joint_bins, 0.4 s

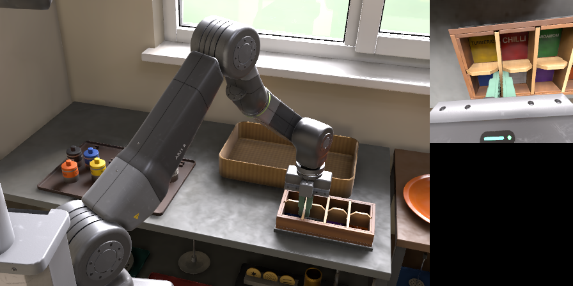R joints 38 59 71 0 50 -27, 485 -413 49, 0 0 -100, -19 -98 0, 5. Torso joints 479. Base. Camera -540 -289 858, 85 9 -51, 11 -99 0

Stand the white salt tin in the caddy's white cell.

128 128 128 128 128 128 55 128 128 128 128
